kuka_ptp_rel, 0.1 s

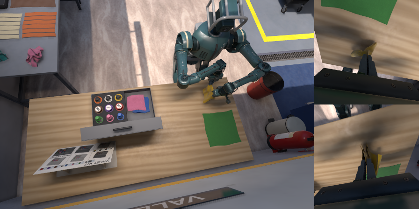R joints 91 14 -84 124 81 -99 108, 320 4 154, 24 0 -97, -1 100 0, 5. L joints 101 14 -96 89 106 -89 -106, 430 4 156, -11 0 -99, 1 -100 0, 2. Torso joints 366. Base. Camera 797 -637 1287, -30 14 -94, 16 98 10

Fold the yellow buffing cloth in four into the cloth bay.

R: PTP_REL {A1 -0.04, A2 0.36, A3 -0.20, A4 0.51, A5 -0.20, A6 0.30, A7 0.30}
R: GRIP(4.5)
L: PTP_REL {A1 -0.05, A2 -0.03, A3 -0.04, A4 -0.02, A5 -0.05, A6 0.05, A7 0.00}
L: GRIP(3.2)
